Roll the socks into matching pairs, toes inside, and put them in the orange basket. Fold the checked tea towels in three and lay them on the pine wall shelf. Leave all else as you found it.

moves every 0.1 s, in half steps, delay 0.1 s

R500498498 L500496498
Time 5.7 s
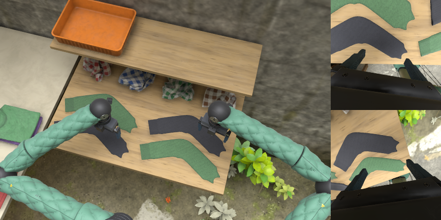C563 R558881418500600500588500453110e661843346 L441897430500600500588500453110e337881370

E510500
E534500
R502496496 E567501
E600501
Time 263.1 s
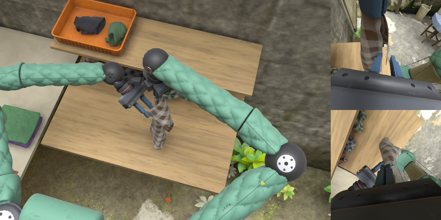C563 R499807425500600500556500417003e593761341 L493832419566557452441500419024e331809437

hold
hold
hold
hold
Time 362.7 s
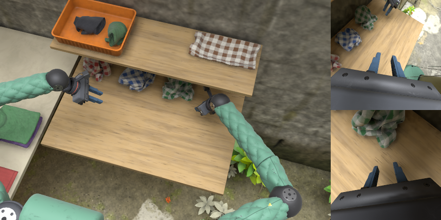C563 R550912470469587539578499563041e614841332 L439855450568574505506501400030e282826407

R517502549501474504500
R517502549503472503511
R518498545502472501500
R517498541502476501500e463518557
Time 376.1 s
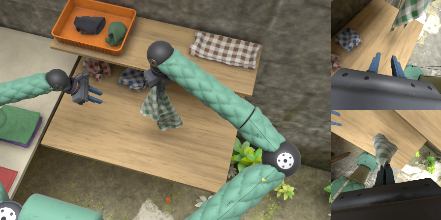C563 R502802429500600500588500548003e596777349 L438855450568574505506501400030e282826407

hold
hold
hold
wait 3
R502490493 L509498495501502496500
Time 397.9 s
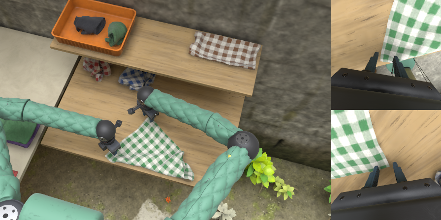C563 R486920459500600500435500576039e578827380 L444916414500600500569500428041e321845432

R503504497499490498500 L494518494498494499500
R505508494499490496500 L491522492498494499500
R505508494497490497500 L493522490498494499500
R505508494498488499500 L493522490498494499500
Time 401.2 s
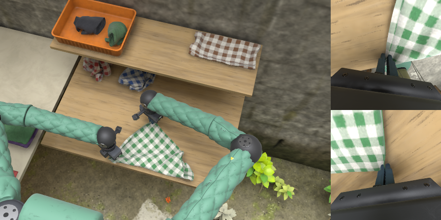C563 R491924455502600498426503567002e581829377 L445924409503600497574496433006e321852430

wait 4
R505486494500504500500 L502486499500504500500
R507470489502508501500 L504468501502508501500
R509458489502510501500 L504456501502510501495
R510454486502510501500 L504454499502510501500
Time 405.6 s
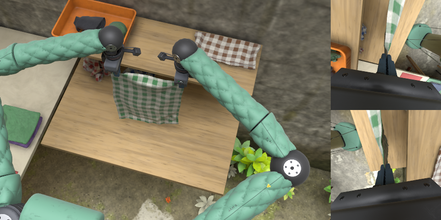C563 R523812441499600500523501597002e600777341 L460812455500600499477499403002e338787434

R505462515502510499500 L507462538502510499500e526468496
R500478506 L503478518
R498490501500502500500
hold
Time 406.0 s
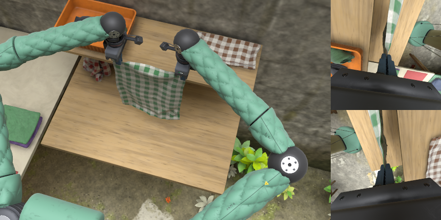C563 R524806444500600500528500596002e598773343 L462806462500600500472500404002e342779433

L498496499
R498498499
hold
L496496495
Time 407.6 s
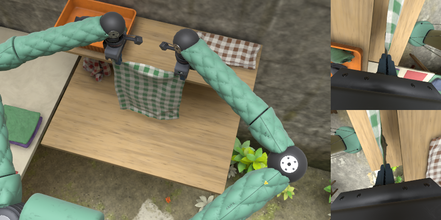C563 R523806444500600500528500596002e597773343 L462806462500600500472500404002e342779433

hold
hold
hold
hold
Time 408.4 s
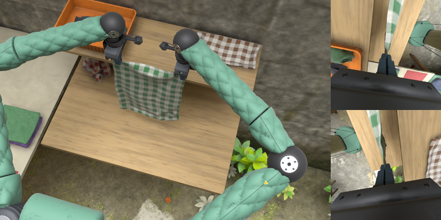C563 R523806444500600500528500596002e597773343 L462806462500600500472500404002e342779433

hold
hold
hold
hold
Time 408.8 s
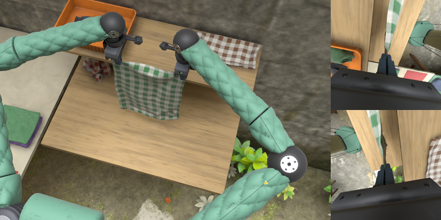C563 R523806444500600500528500596002e597773343 L462806462500600500472500404002e342779433

hold
hold
hold
R500502508 L500502508
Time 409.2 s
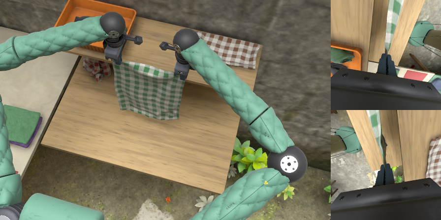C563 R523806444500600500528500596002e597773343 L462806462500600500472500404002e342779433

R504508520 L505508522
R510516533 L508516533
R512520540 L510522539
R511522536 L508522539
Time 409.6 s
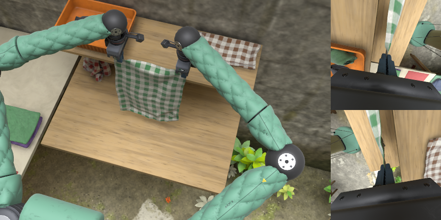C563 R525808449500600500528500596002e596774346 L463808467500600500472500404002e344781434

R507522531 L508522533e524516511
R507520523 L506522525
R506520519 L503522518
R505522515 L503524516
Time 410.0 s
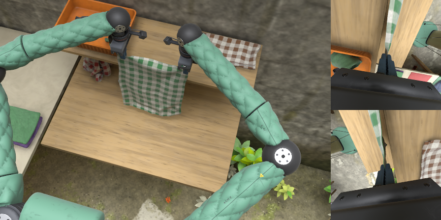C563 R527814456500600500528500596002e595777350 L465814474500600500472500404002e347783435

R502524512e490516522 L502524512499500498500
R500524508e491512517 L500524508
R499524504 L499524504
R498522499502500499500 L498524499502500499500
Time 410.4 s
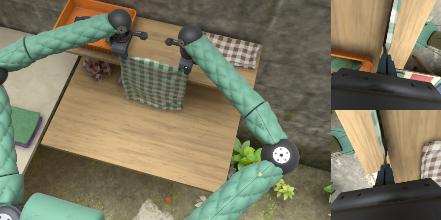C563 R528820459500600500528500596002e595779351 L466820477500600500472500404002e347787436

R498522492504500499500 L496524493504500499500
R495524485506500498500 L495524485504500499500e497514503
R493526477506500498500 L493524477504500499500
R489528472 L491526471506500498500
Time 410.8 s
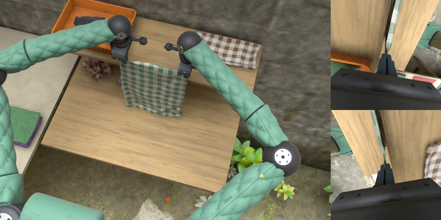C563 R528825457501600503528497596002e596782350 L465825476501600502472502404002e345789437

R489526470504500499500 L489528470506500498500
R489526470506500498500 L489526470506500498500
R489524466508500498500e512512490 L488524466506500498500
R488524460508500498500e512508486 L488524460508500498500
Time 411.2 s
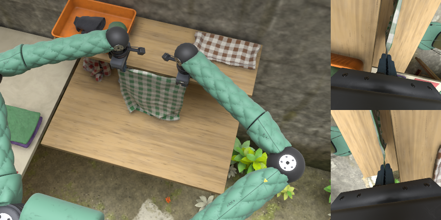C563 R526832451502600507528493596002e600784346 L464831470502600506472507404002e341791436

R486522454508500498500 L486526454508502498500
R483526453508500498500 L485526452508502498500
R483528453508500498500 L483528453506500498500e480514498
R485534452 L483532453504500499500
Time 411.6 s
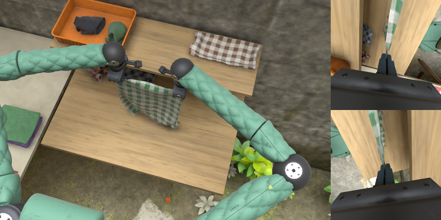C563 R523837442504599513528487595002e604786341 L461837460504599512472513405002e335794435

R485536450 L485536450
R482540449 L482542449
R482544447e512520490 L482544449
R484546446e510518491 L484546446
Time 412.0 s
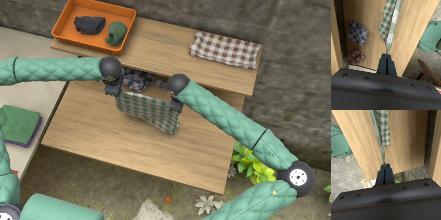C563 R521845433504599514528486595002e608789336 L458845452504599513472514405002e330796434

R484548446 L484548446
R482548447 L482548447e490524501
R482548449 L482548449e490522501
R484548448 L484548448
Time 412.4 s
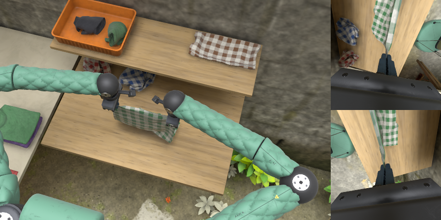C563 R517857421504599514528486595002e611793333 L454857439504599513472514405002e327801433

R485548450498500501500 L485548450498500501500
R485548450494500502500 L485548450496500501500
R483544451492502502500 L485546450492500502500
R482546449492500502500e503522503 L482548449492500502500
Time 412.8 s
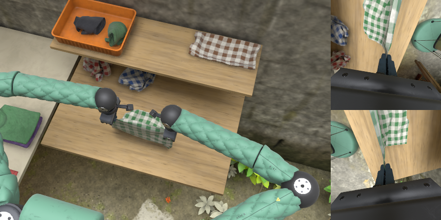C563 R514867411503599511528488595002e613798331 L452867429503599512472512405002e325805433

R485546452492500502500e501520504 L483546453492500500500
R485546452492500502500 L483546453492500500500
R483546451492500502500 L485546452492500502500e501524504
R483548451492500502500 L485546450492500502500
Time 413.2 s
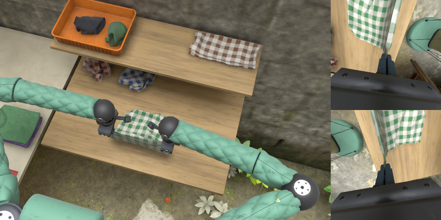C563 R511878401502600506528494596002e614802330 L449878419502600506472506404002e323811434

R486546454492500502500 L486546454492500502500
R489538464494500502500 L486538462492500502500
R490526474496500501500 L492526473
R493512485 L495514485
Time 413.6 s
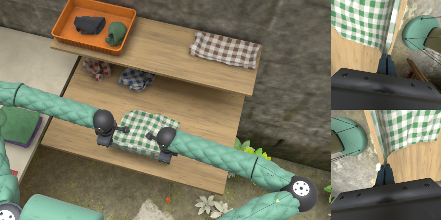C563 R509887393500600501528499596002e615807330 L446887411501600501472501404002e323816434

R496502493498500501500
hold
L498496499
hold
hold
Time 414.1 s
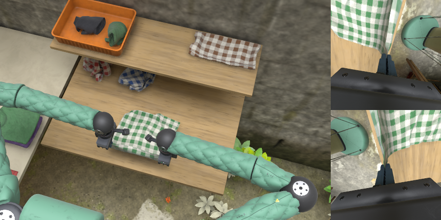C563 R508888391500600500528500596002e615808330 L446888410500600500472500404002e323817434

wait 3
R498500492498500501500 L497500490496500501500
R495502485496500501500 L493502483494500502500
R490504476494502502500e499500504 L490504476494500502500
R489504470492502502500 L489506470492500502500
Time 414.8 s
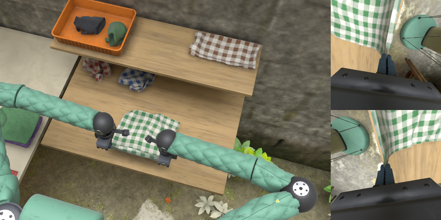C563 R508889390499600498528502596002e615809329 L445889408500600498472498404002e323818434

R488506466490500501500 L488506466490500503500
R487508464490500501500 L488506466489500504500
R488506466490500503500 L488506466490500503500
R488504468490500503500 L488506466490500503500
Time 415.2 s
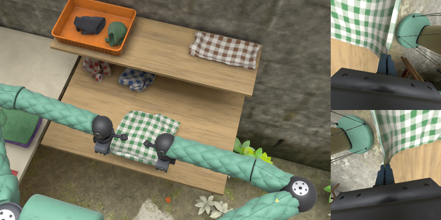C563 R506891383498600492528508596002e615809330 L443890401498600491472491404002e323820434

R492504473492500502500 L489504472492502502500
R494502479494500502500 L492502481494502502500e504500501
R495500489496500501500 L495500489496500501500e504498501
R496498495 L498498494e504502501
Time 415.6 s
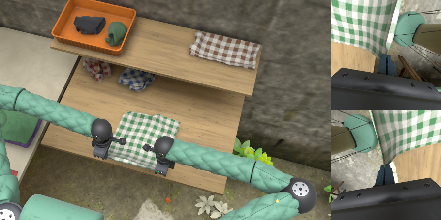C563 R504892378496599487528513595002e616811329 L441892397496599487472486405002e323821434

Le504504501
hold
hold
hold
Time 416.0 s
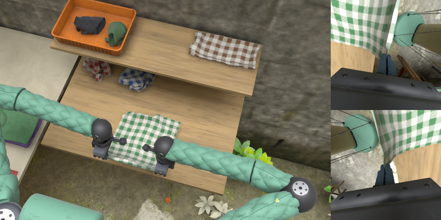C563 R504892378496599487528514595002e616810330 L442891396496599486472485405002e323820434

hold
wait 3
R495498491496500501500 L495498491496500501500
R493500485490500503500 L492500481492500502500
R492500481489500504500 L491500478490500503500
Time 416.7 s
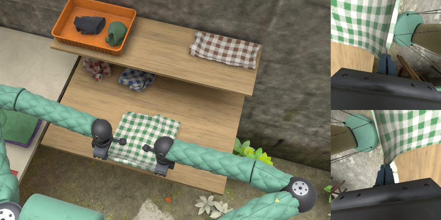C563 R504892377496599485528516595002e616810330 L441892395495599484472484405002e323820434

R492498481489500504500 L491500478490500503500
R492498481490500503500 L491500478489500504500
R492498481490500503500 L494500479490500503500
L495500485494500502500
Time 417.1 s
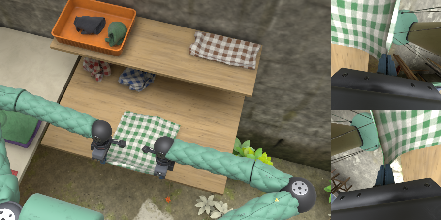C563 R502892373493597477527524593002e616811330 L440892391493597477473476407002e323822434

R496498495496500501500
hold
hold
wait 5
R502500506 L500502508498500501500
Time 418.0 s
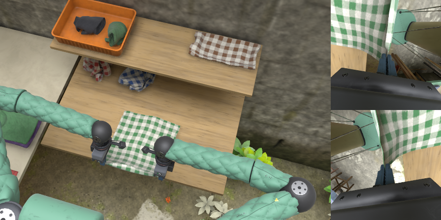C563 R502892373492597475527526593002e615812330 L439892390493597476473475407002e323823434

R503504516 L504504520
R506508525498500501500 L506508532496500501500
R506512534 L508512539
R507516538496500501500e489506524 L509516543496500501500e505510503
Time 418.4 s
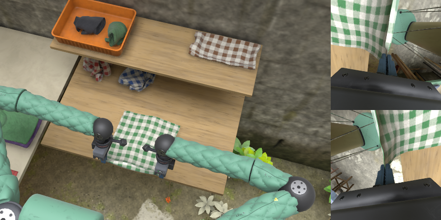C563 R503893376492596474527527592002e615813331 L440894393492596474473473408002e323824434

R507518538 L511518543496500501500e506508505
R509518537494500500500 L510518541494500502500
R509522535492500500500 L510520539492500502500
R509524535490500503500 L509524537490498503500
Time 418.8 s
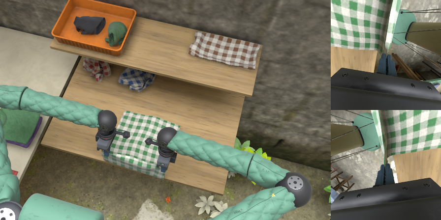C563 R505898384492595471527530592002e613814335 L443898403491595471473469409002e324825435

R509528535489500504500 L509528537489498504500
R509530535489500504500 L509530537486500502500
R509530535489500504500 L509532537488500502500
R509532537489500504500e481520535 L509532537489500504500
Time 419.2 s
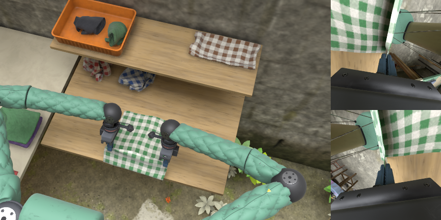C563 R507904392490592463526538589002e611818340 L445904411489592462474461412002e327830436

R511530536489500504500 L511530536489500504500e530520510
R511528534489500504500 L511528536489500504500
R510526533489500504500 L509528537489500504500
R509526535489500504500 L511528534489500504500
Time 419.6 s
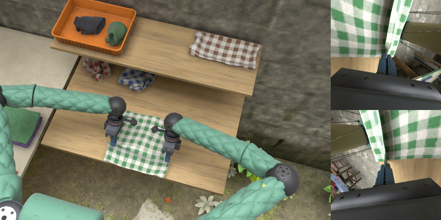C563 R509911400487588455525547585002e608822346 L447911419487588454476453415002e331834437

R509526535489500504500 L511526534490500503500
R510526533490500503500 L509524535490500503500
R510524533490500503500 L508524533490500503500
R506520527492500500500 L508520527490500503500
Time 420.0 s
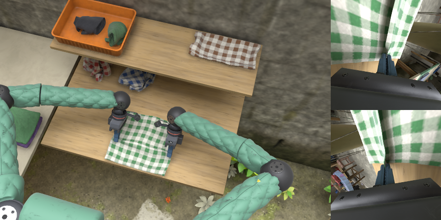C563 R511916406485585449524553581002e604827351 L449916426485584448476446419002e336839438

R504514520494500500500 L505514517494500502500
L502506508e520508504
R500500500 Le516504504
L499496498500500500500
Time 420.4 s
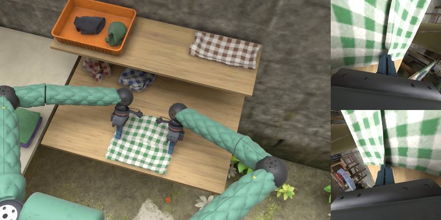C563 R513920412484581444523558578002e601830355 L451921431484581443477441422002e340842439

hold
hold
hold
hold
R500498500
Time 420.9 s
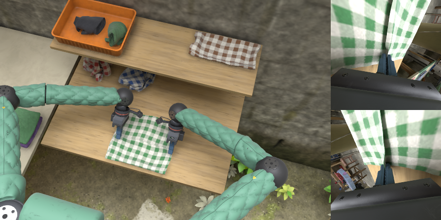C563 R513921412484581444523558578002e601830355 L451921432484581443478441422002e340842439

hold
hold
hold
R499496498498500501512 L498498499500500500511
Re493500511
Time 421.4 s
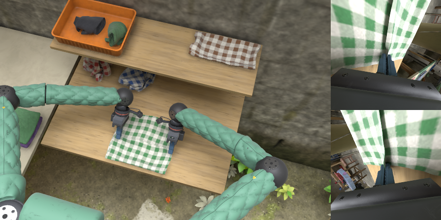C563 R513921412484581444523558578002e601830355 L451921432484581443478441422002e340842439

hold
L499496498
hold
hold
